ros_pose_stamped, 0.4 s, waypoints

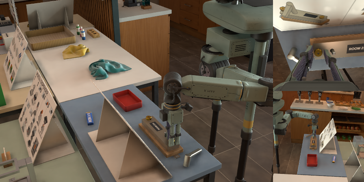R 551 252 866, 0 0 -100, 6 -100 0, 33. Base. Camera 951 1171 1621, -24 -85 -47, -95 29 -4
pose: {position: {x: 0.5508, y: 0.2525, z: 0.8664}, orientation: {x: -1.000, y: -0.031, z: -0.001, w: 0.001}}
gripper: {position: 0.0335}
base: {forward: 0.0000, left: 0.0000, turn_left: 0.000}

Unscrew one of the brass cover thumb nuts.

pose: {position: {x: 0.5508, y: 0.2527, z: 0.8665}, orientation: {x: -0.999, y: -0.032, z: -0.002, w: 0.001}}
gripper: {position: 0.0165}
